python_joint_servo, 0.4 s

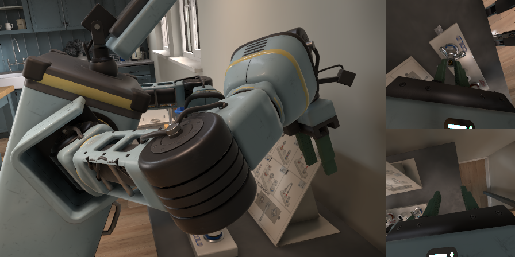R joints 142 69 -94 116 93 -97 45, 464 -359 315, 29 -7 -95, 1 -100 8, 48. L joints 115 -5 -94 102 -91 86 151, 326 -108 127, 1 0 -100, -69 72 0, 20. Torso joints 424. Base. Camera 118 -865 570, 22 93 -29, 97 -25 -7
right.servo_j([2.485, 1.196, -1.640, 2.029, 1.627, -1.689, 0.793])
right.gripper.move(0.048)
left.servo_j([2.015, -0.088, -1.647, 1.786, -1.580, 1.496, 2.642])
left.gripper.move(0.020)
torso.move(0.424)
base.move(0.000, 0.000, 0.000)

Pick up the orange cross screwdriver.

right.servo_j([2.485, 1.195, -1.640, 2.029, 1.627, -1.689, 0.794])
left.servo_j([2.129, 0.031, -1.500, 1.919, -1.427, 1.603, 2.727])
left.gripper.move(0.052)
